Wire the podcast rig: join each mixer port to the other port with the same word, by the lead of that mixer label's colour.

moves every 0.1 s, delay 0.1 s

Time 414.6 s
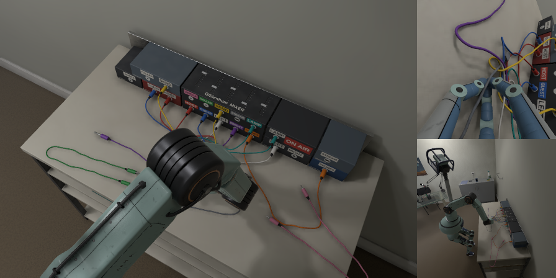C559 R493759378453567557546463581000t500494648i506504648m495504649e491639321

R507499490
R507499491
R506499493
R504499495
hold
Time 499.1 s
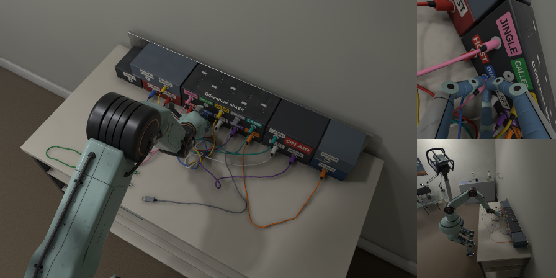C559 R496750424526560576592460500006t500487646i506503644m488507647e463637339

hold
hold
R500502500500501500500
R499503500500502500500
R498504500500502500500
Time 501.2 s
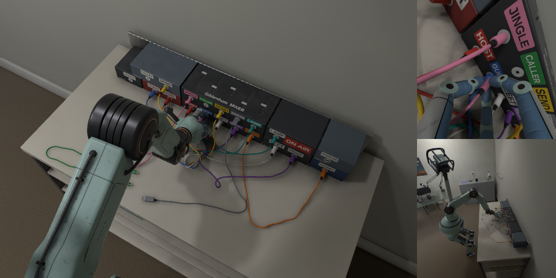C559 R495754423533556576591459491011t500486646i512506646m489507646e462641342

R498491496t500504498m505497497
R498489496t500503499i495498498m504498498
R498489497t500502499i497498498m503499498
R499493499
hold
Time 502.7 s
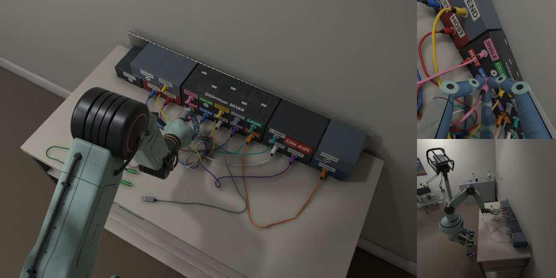C559 R487738414531541586588454490006t500488645i509504644m490506645e459630336

R459478506502493499500t500519489i476487481m524486482
R455486513501494500500i475486480m525485481
R454495518500496500500t501516491i478488484m521487485
R452501522500497500500i478488483
R452504524
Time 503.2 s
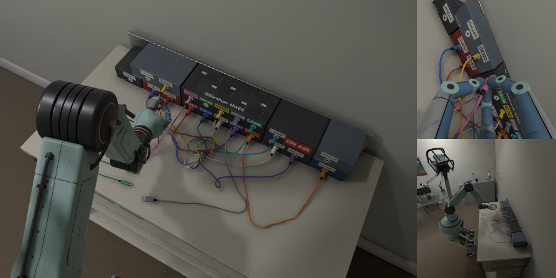C559 R462728419522536591588453498006t500489645i509504644m490506645e448623335

R454507525
R456511525
R457516526500501500500
R458520527500502500500
R461523527500503500500t501517490i476487481m522485483
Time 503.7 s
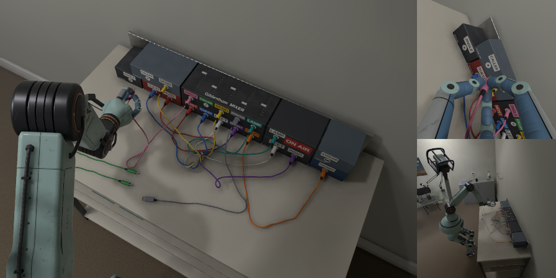C559 R437734433522536591588453497006t500489645i509504644m490506645e432630343

R466525528500504500500t501520488i473486478m525484480
R474528530500505500500t501522485i471484474m528482476
R482531531500506500500t501524484i470484472m530482474
R492530530500506500500t501523485
R500527527500505500500t501523485
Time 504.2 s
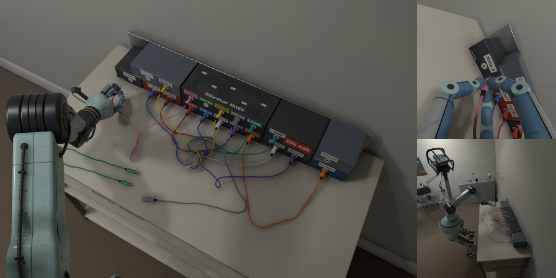C559 R422749449530536588588453489005t500489644i509504644m490506645e418650351

R506520523500504500500t500524484i471484475m531481473
R509514518
R508508513500501500500
R506504508t500522486i473485478m528482476
Rt500516491i479489485m522486484
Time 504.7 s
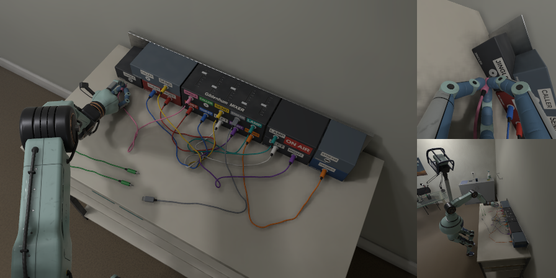C559 R424757459535536586587453484005t500489644i509504644m491507645e416666355

hold
hold
R500500502501502500500
R501500503502505499500
R501501504503506498500
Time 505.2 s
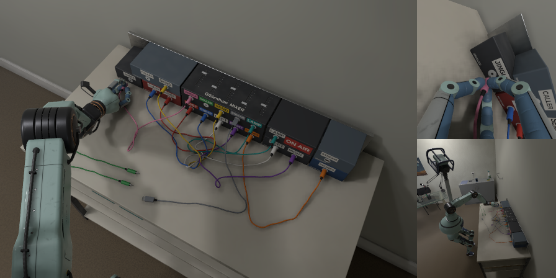C559 R425758460537535586586453482006t500489645i509504644m490507645e416667355

R501500505503506498500
R502500505502504499500
R502500505501502500500
R503501505
R503500505
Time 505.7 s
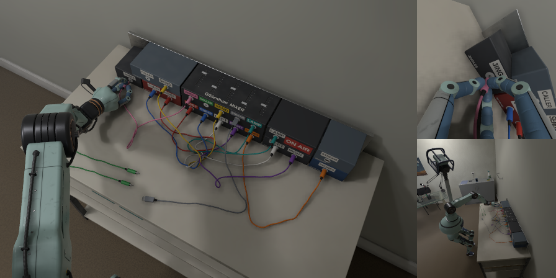C559 R426758463544532584584452474006t500489645i509504644m490507645e414673355

R503499504
R503500504t500520488i476487481m526484480
Rt500522486i473485478m528483476
Rt500524484i471484474m531481473
hold
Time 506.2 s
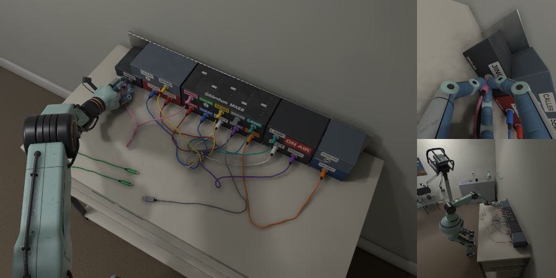C559 R427758464544532584584452474005t500489645i509504644m490507645e414674355

hold
R501500502
R502500503
R503501505
R505501507
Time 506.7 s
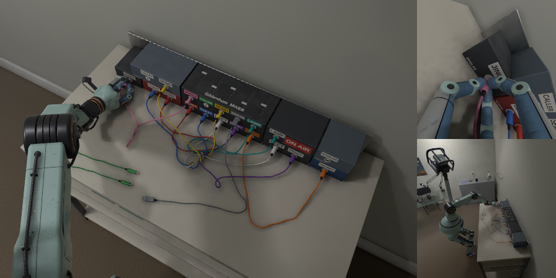C559 R427757464544532584584452474005t500489644i509504644m491507645e415674356

R506501509
R507501510
R506501509
hold
hold
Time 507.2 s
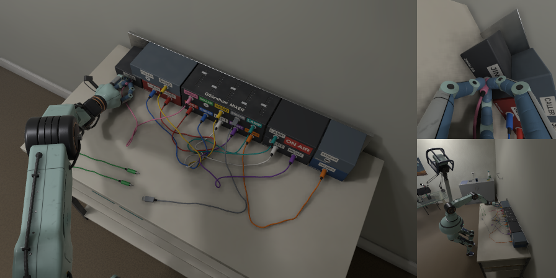C559 R428757465544531584584452474005t500489644i508504644m490506645e415675356

R502500503
R500500500
R499500499
Ri472484476
R500500499t500517490i479488484m523486482
Rt500502498i495498496m506495495
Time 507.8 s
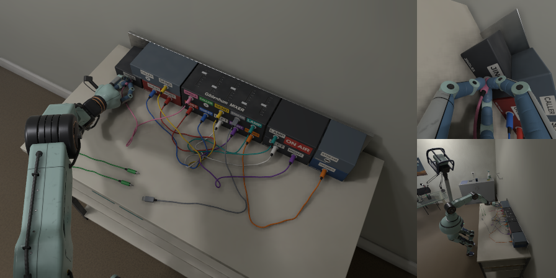C559 R427758465544531584584452474005t500489644i508504644m490507645e415675356

Rt500492502i508505502m493503501
Rt500490502i509506502m491504501
R499500500t500491502i510507503m491504502
Rt500496501i505503501m495502501
Rm499500500
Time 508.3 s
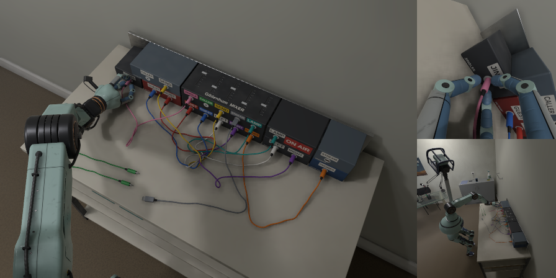C559 R427757465544531584584452474023t500480646i517510646m483510646e415675356

Rt500501500i499500500m501500500
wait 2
R499497497
R497493494
R495486490500501500500
R493479485499503500500t500501500i500499500
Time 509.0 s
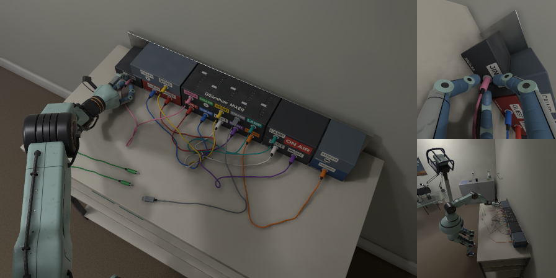C559 R427756464544532584584452474025t500479647i518511646m482511646e415672355

R490474476499507500500t500504499i495497498m505497498
R488472469500512500500t500501500i500499500m500499500
R489474465500516500500t500504499i495497498m505497498
R490478464499518501500t500499501i501501501m499500501
R495485465498519502500i501501501m499501501
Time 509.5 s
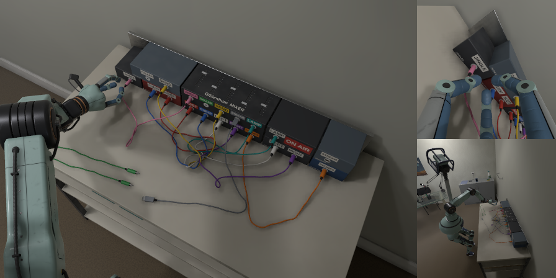C559 R422743450556532576579453461020t500482646i515509646m484509646e408657351

R499492467497519503500
R500497467497519503500t500499500
R501499467498520503500
R502499467498520503500
R502499468498519504500
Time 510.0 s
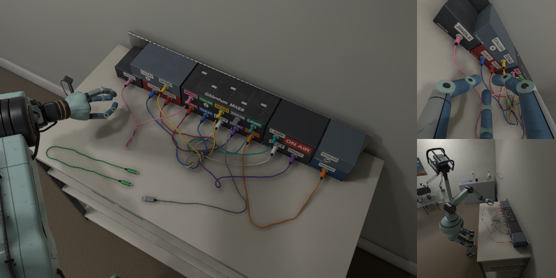C559 R422739430577538552564454438022t500481647i516510647m484510647e401651348

R502500467498519504500
R502500467498519504500
R502500467498519504500
R503500467499519504500
R503500467499519504500
